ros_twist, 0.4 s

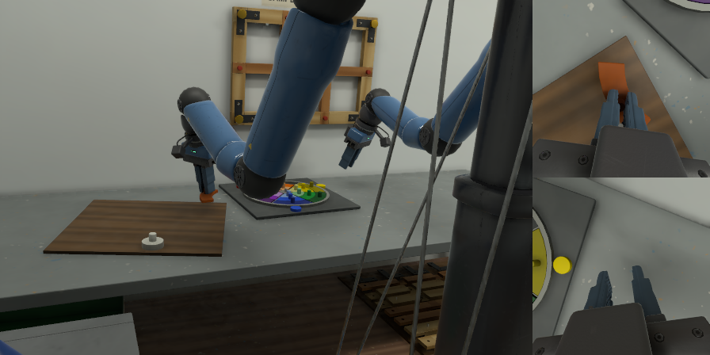R 705 -213 80, 32 21 -92, 54 -84 0, 28. L 562 279 69, 11 -17 -98, -85 -52 0, 10. Base. Camera -574 552 409, 90 -35 -26, -35 -94 4

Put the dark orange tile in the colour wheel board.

right_twist: {linear: {x: 0.000, y: 0.000, z: 0.000}, angular: {x: 0.00, y: 0.00, z: 0.00}}
right_gripper: {position: 0.028}
left_twist: {linear: {x: -0.001, y: -0.002, z: -0.054}, angular: {x: 0.00, y: 0.00, z: -0.01}}
left_gripper: {position: 0.000}
cmd_vel: {linear: {x: 0.000, y: 0.000}, angular: {z: 0.000}}
